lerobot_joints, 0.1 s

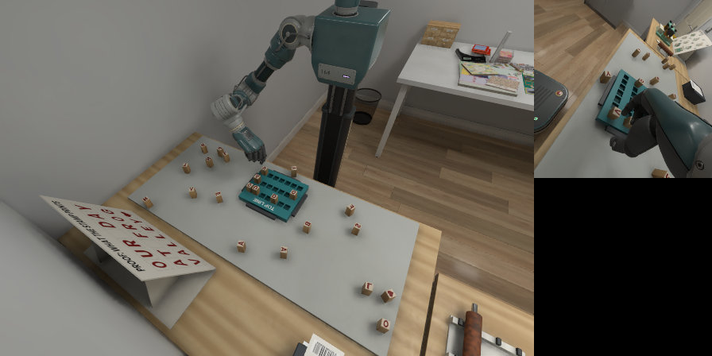R joints 10 38 -10 116 74 -95 -53, 393 -158 920, -1 -3 -100, 6 100 -3, 28, tips 15 17 125, 15 76 125, 7 43 73, -10 40 65, -22 39 57. Torso joints 765. Base. Camera 949 267 1572, -56 -38 -74, -52 85 -4
{"j1.pos": 10.1, "j2.pos": 37.9, "j3.pos": -10.0, "j4.pos": 116.3, "j5.pos": 73.8, "j6.pos": -94.6, "j7.pos": -52.7, "grip.pos": 29, "thumb_x.pos": 15.1, "thumb_y.pos": 16.9, "thumb_z.pos": 124.5, "index_x.pos": 14.7, "index_y.pos": 76.4, "index_z.pos": 125.1, "middle_x.pos": 6.7, "middle_y.pos": 43.3, "middle_z.pos": 72.7, "ring_x.pos": -9.8, "ring_y.pos": 40.2, "ring_z.pos": 64.7, "little_x.pos": -21.7, "little_y.pos": 39.4, "little_z.pos": 57.2, "t1.pos": 764.7, "forward.pos": 0.0, "left.pos": 0.0, "turn_left.pos": 0.0}

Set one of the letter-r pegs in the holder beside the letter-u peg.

{"j1.pos": 4.7, "j2.pos": 42.8, "j3.pos": -0.2, "j4.pos": 112.5, "j5.pos": 79.1, "j6.pos": -94.3, "j7.pos": -59.1, "grip.pos": 29, "thumb_x.pos": 14.7, "thumb_y.pos": 17.5, "thumb_z.pos": 124.6, "index_x.pos": 14.7, "index_y.pos": 76.4, "index_z.pos": 125.1, "middle_x.pos": 5.7, "middle_y.pos": 43.8, "middle_z.pos": 74.5, "ring_x.pos": -9.8, "ring_y.pos": 40.3, "ring_z.pos": 66.1, "little_x.pos": -21.4, "little_y.pos": 39.8, "little_z.pos": 58.0, "t1.pos": 764.5, "forward.pos": 0.0, "left.pos": 0.0, "turn_left.pos": 0.0}
